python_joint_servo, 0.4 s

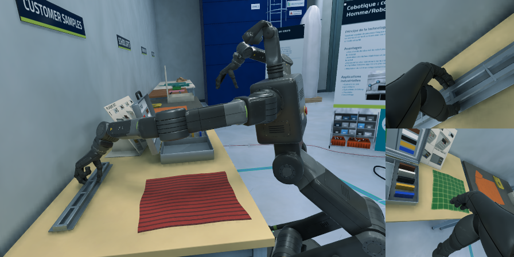R joints -8 110 58 130 -79 85 -124, 361 -270 1094, 0 0 -100, 100 0 0, 96, tips 15 -12 123, 21 106 124, 4 106 125, -13 107 122, -28 104 102. L joints 97 53 -100 60 67 -53 51, 657 503 821, 0 0 -100, -84 -54 0, 34, tips 15 -21 124, 24 -70 125, 7 -70 125, -10 -41 57, -22 -41 52. Torso joints 202. Base. Camera -141 1075 1245, 47 -84 -26, -88 -47 -7
right.servo_j([-0.147, 1.918, 1.021, 2.267, -1.372, 1.487, -2.163])
right.gripper.move(0.096)
right.move_thumb(0.015, -0.012, 0.123)
right.move_index(0.021, 0.106, 0.124)
right.move_middle(0.004, 0.106, 0.125)
right.move_ring(-0.013, 0.107, 0.122)
right.move_little(-0.028, 0.104, 0.102)
left.servo_j([1.686, 0.927, -1.745, 1.048, 1.164, -0.932, 0.884])
left.gripper.move(0.034)
left.move_thumb(0.015, -0.021, 0.124)
left.move_index(0.024, -0.070, 0.125)
left.move_middle(0.007, -0.070, 0.125)
left.move_ring(-0.010, -0.041, 0.057)
left.move_little(-0.022, -0.041, 0.052)
torso.move(0.202)
base.move(0.000, 0.000, 0.000)

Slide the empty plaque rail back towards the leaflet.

right.servo_j([-0.149, 1.917, 1.019, 2.268, -1.375, 1.486, -2.163])
left.servo_j([1.693, 0.828, -1.763, 1.005, 1.161, -0.949, 0.932])
left.gripper.move(0.020)
left.move_thumb(0.018, -0.050, 0.116)
left.move_index(0.023, -0.055, 0.121)
left.move_middle(0.006, -0.056, 0.120)
left.move_ring(-0.010, -0.043, 0.056)
left.move_little(-0.021, -0.041, 0.051)
